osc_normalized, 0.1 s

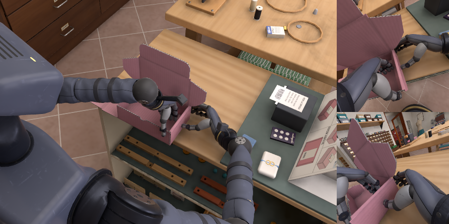R 577 -94 843, -20 89 -42, 94 30 18, 58, tips 19 11 125, 21 84 126, 4 85 125, -13 85 121, -27 87 109. L 509 -61 854, -18 -24 -95, -96 -16 22, 70, tips 12 -2 124, 21 -87 126, 4 -88 125, -13 -85 121, -28 -87 109. Base. Camera -100 -395 1800, 54 30 -78, 52 -86 3

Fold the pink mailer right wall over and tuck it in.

[-0.003, -0.001, 0.003, 0.000, 0.000, 0.000, 0.12, -0.009, -0.008, 0.000, 0.000, 0.000, 0.000, 0.000, 0.000, 0.000, 0.000, 0.000, 0.000, 0.000, 0.000, 0.000, -0.003, -0.001, 0.030, 0.054, -0.212, 0.004, -0.23, 0.000, 0.006, 0.001, 0.000, 0.000, 0.000, 0.000, -0.007, 0.000, 0.000, 0.000, 0.000, 0.000, 0.000, 0.000, 0.000, 0.000, 0.000]
